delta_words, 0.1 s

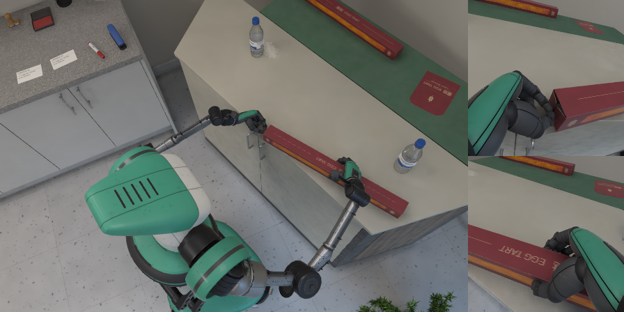R 274 1369 565, -42 84 34, 56 -5 83, 50, tips 16 17 124, 21 82 125, 4 81 125, -12 81 121, -28 83 109. L 4 1381 761, 61 66 -45, -59 -1 -81, 0, tips 16 -39 121, 17 -51 122, 6 -44 65, -10 -41 59, -21 -40 53. Base. Camera 1413, -8 90 42, 100 9 0

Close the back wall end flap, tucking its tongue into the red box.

R left 1 down 8 tipnear 1 close 15t497515497i500489499m500495499r500499500l500500500 L right 1 down 1 away 1 tipaway 0t501494499i501506498m500499499r500499499l500500499 B500500500
